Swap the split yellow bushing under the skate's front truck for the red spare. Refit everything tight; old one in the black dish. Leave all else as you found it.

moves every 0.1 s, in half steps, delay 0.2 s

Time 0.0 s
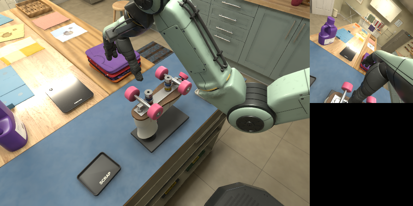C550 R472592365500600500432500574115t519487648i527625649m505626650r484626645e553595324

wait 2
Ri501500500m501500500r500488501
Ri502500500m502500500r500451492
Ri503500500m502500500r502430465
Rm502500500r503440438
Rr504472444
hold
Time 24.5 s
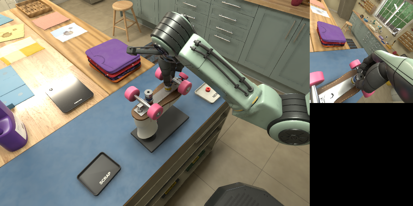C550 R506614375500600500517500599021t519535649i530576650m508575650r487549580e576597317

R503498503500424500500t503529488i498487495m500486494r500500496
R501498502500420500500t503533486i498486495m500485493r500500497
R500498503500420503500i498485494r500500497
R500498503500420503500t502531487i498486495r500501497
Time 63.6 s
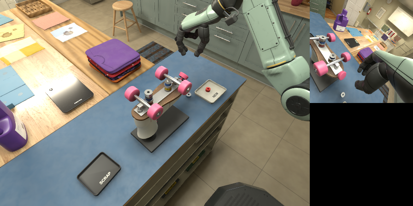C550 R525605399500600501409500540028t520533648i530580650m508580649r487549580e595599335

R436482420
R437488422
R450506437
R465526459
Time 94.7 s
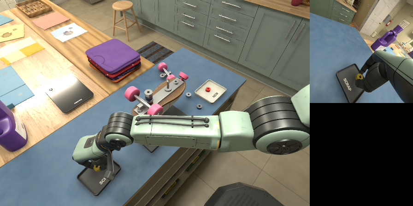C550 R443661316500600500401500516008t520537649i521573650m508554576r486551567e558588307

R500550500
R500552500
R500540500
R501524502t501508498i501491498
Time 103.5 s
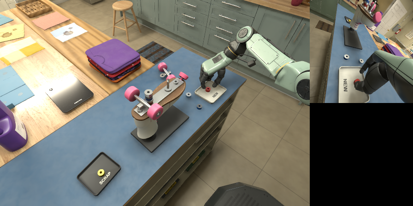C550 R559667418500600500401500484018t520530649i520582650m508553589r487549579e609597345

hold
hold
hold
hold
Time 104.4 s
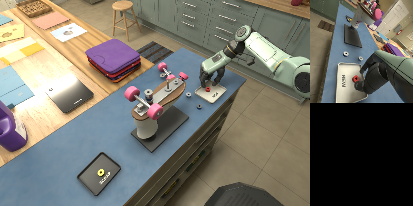C550 R560670420500600500402500482018t520530649i520582650m508553589r487549579e608595349

R500518500t500507500i501494500
R500508500
Rt500506500i501494500
Rt500505500i501494500
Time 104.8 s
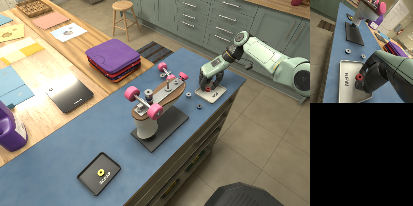C550 R560674420500600500402500482010t520535649i521577650m508553589r487549579e608595350

Rt500501499i500498499
Rt500505498i500495498m500500499
Rt500508497i501491497m500500496r500500497
Rt501511497i502489497
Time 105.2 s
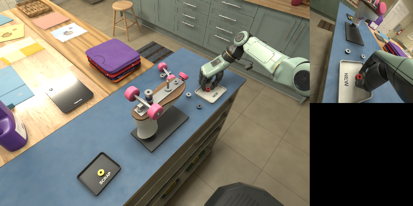C550 R560674420500600500402500482008t520537649i521576650m508553589r487549579e608595350

Rm500500496r500500496
Rm500500496r500500497
R500498500m500500496r500500497
R500484500i501490497m500500496r500500497
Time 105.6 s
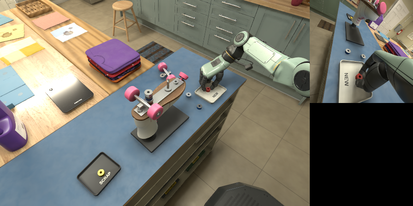C550 R560674420500600500402500482007t520538648i521575650m508553585r487549576e608595350

R499464498500502500500m500500496r500501497
R489444491500506500500
R478430480500512500500m500500497r500501497
R470418473500516500500m500501497r500501497
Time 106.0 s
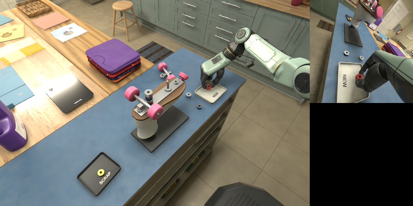C550 R559667419500600500401500485007t520538648i521575650m508553579r487550572e608597346

R466412471498520501500
R464410470498520501500m500501498r500501498
R464408470498520501500
R463408471498520501500
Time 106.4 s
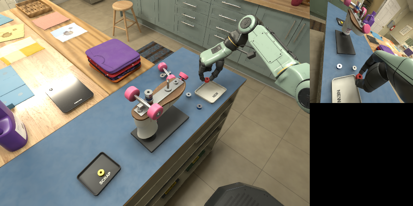C550 R552648413500600501400500499007t520538648i521575650m508554576r486551568e608601337

R463410468499520498500
R463410468499520498500
R463408471498520501500
R463408471498520501500
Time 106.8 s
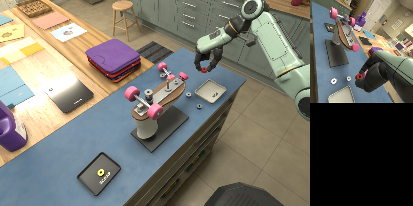C550 R544627406501600501401500515007t520538648i521575650m508554576r486551568e605602333

R464412470498520501500
R462420467500520500500
R456434463499520498500
R447460456497520500500
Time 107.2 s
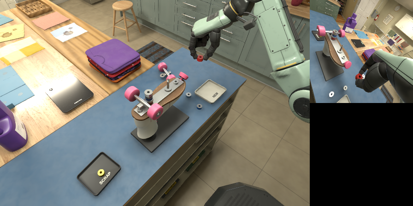C550 R537610400500600501404500528007t520538648i521575650m508554576r486551568e602601334

R438486450498520501500
R431508443500520500500
R427520438500518500500
R430524438501518502500
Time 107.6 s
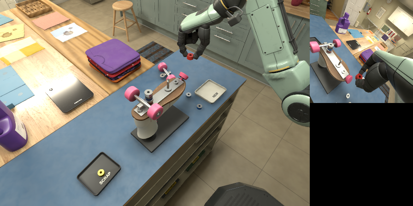C550 R522603388500600500411500545007t520538648i521575650m508554576r486551568e594601329

R437522446501516502500
R453516459500512500500
R467510473500508500500
R484506487500504503500
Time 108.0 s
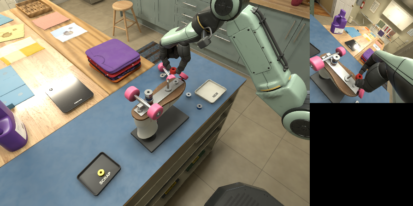C550 R509608377501600500417501556007t520538648i521575650m508554576r486551568e591602322

R496502495
hold
hold
hold
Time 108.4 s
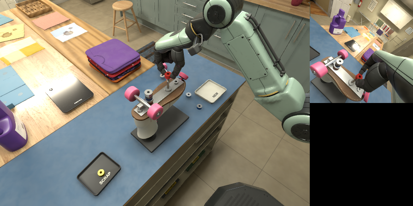C550 R506609375500600500418500557007t520538648i521575650m508554576r486551568e590602321

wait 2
R501502502
R501506502
R501510502
R501512502
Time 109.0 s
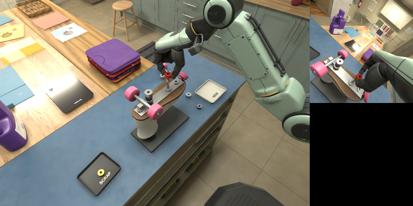C550 R506609375500600500418500557007t520538648i521575650m508554576r486551568e591602321

R500512500
R500510500
R500510500
R500510500
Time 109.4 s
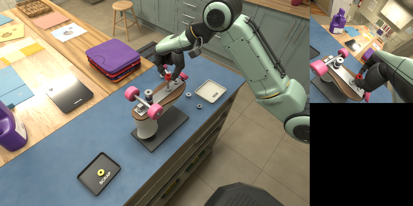C550 R506611375500600500418500557007t520538648i521575650m508554576r486551568e592603320

R500506500
hold
hold
R500514500
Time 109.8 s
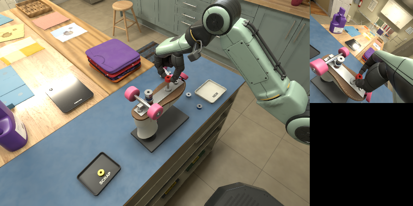C550 R506613375500600500418500557007t520538648i521575650m508554576r486551568e593603319

R500526500
R500532500
R500532500
R500526500
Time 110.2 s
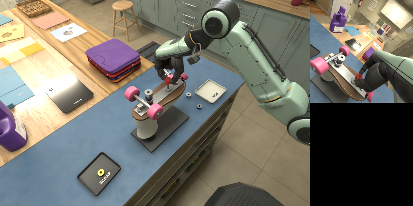C550 R506617375500600500418500557007t520538648i521575650m508554576r486551568e594604318

R500518500t500507498i501492498
R500512500t500502499i500498499
R500506500t500499500i500501500
hold
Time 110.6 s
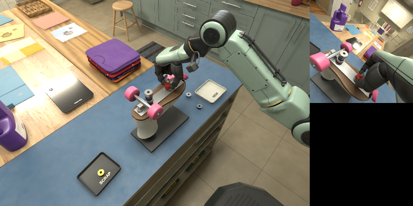C550 R506622375500600500418500557008t520538648i521575650m508554576r486551568e596604317

Ri500501500
Rt500499500i500501500
Rt500497500i499503500
R500502500t500494500i499505500m500498503r500499503
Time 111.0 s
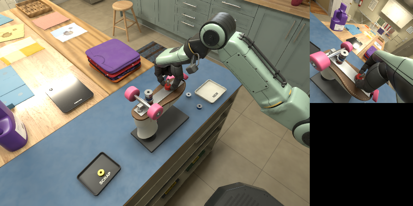C550 R506623375500600500418500557010t520536648i521577650m508554576r486551568e596604317

Rm500500505r500499506
Rm500500507r500499506
R500496500i500501500m500501506r500499507
R502482499m500500504r500499506
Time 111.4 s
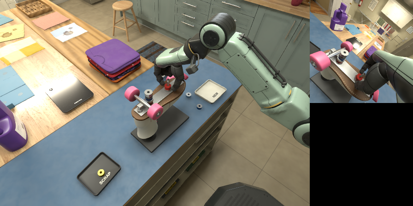C550 R506623375500600500418500557018t520530648i520582650m508554580r487550573e596604317

R500462500m499500503r500499505
R500438500m499500503
R500422503t500498500i500502500
R501420510500498497500t500496500i499503500m500500503
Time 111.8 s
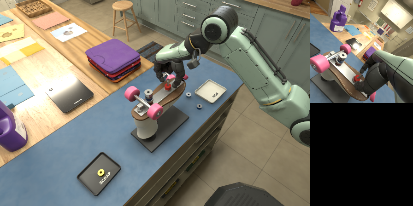C550 R506615375499600500418499557018t520530648i520582650m508553585r487549579e593603319

R501432526501496494500
R501470557501496494500m500500502
R501508585500494497500m500499502
R503526597500494497500
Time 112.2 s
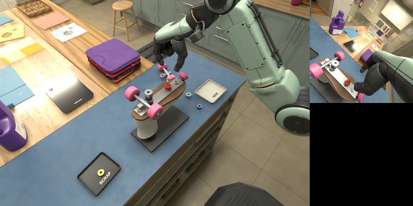C550 R507602381502600501417501555024t519527648i520585650m508553588r487549579e585599327

R503528600502496499500
R504528598503496497500
R504528598503494497500
R501528598503494497500
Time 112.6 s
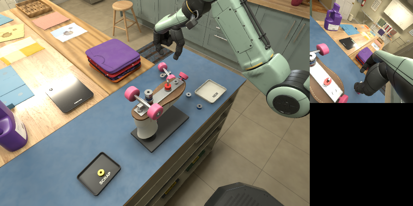C550 R508608403505600501415503552023t519526648i520585650m508552590r487549579e583594338

R503530600503496497500
R503530600504496499500
R503528600504494499500
R503528594
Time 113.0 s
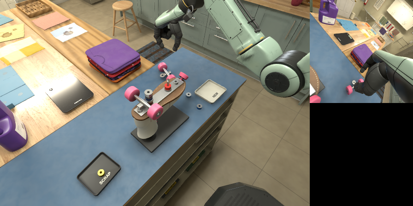C550 R508613423507600502413505549023t519526648i520585650m508552590r487549579e582589347

R503530591503496497500
R502544574503494497500
R501558557504494499500
R500574531504496499500
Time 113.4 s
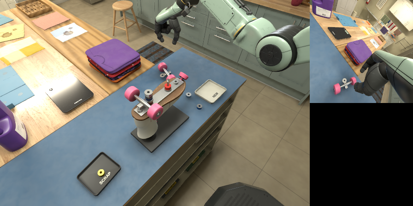C550 R509620443509600503411507545023t519526648i520585650m508552590r487549579e579579360

R499578511504496499500
R498568501
R499548498503498500500
R499528498
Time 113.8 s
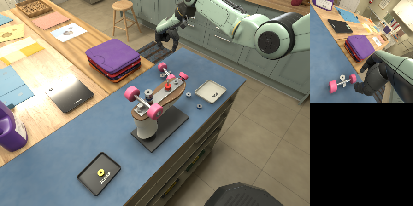C550 R509636449511599504410508542023t519526648i520585650m508552590r487549579e578573366

hold
hold
hold
hold
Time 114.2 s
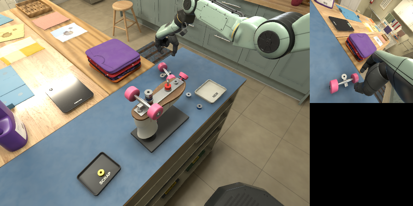C550 R509641449511599505409507541023t519526648i520585650m508552590r487549579e578573366

R500508500e500510500
R500522500e500524500
R500538500e500536500
R500548500e500540500
R500552500e500540500
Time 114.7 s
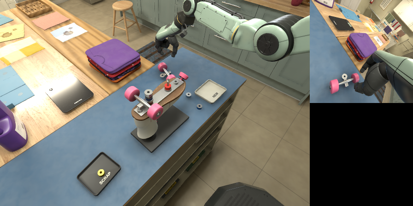C550 R509644449511599505409507541023t519526648i520585650m508552590r487549579e578577366

R500546500e500540500
R500540500e500542500
R500536500e500542500
R500530500e500542497
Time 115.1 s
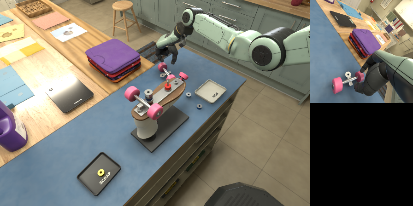C550 R509655449511599505409507541023t519526648i520585650m508552590r487549579e578586366

R500518500e500532497
hold
hold
hold
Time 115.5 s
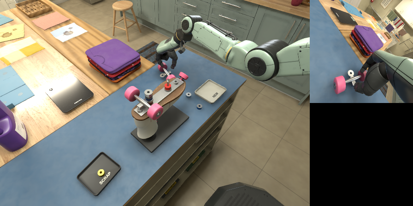C550 R509661449510599505409507541023t519526648i520585650m508552590r487549579e578593366

hold
hold
hold
hold
hold
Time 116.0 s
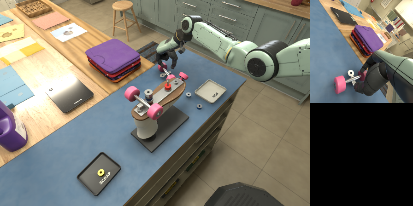C550 R509661449511599505409507541023t519526648i520585650m508552590r487549579e578593366

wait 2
R499512498503504497500
R499524498506508495500
R497534497506510495500
R496540498506508498500
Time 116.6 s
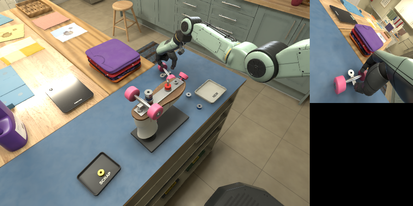C550 R509662449512599507410508543023t519526648i520585650m508552590r487549579e578593365

R499542498503504497500
R500536500t500501500i500498500
R500520500t500505500i501495500
R500508500501500502500i501495500
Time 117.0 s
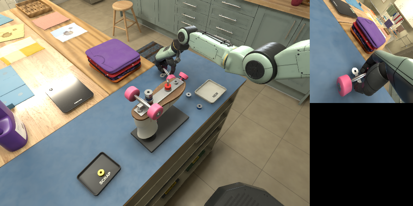C550 R509671449515598509413509548023t519526648i520585650m508552590r487549579e576593364

Ri501494500
Rt500503500i500495500
Rt500503500i500495500
Rt500499500i500497500
